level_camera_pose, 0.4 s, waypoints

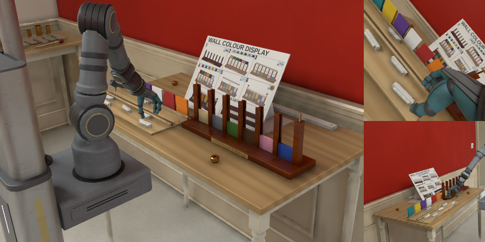R -147 616 1456, 0 100 0, 72 0 70, 46, tips 13 10 104, 18 69 105, 4 69 105. Base. Camera 1461, -2 41 91, 100 5 0
R463654614500600500572500570046t500500500i500500500m500500500 B500500500

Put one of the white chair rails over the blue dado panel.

R462654614500600500572500570046t500501500i500499500
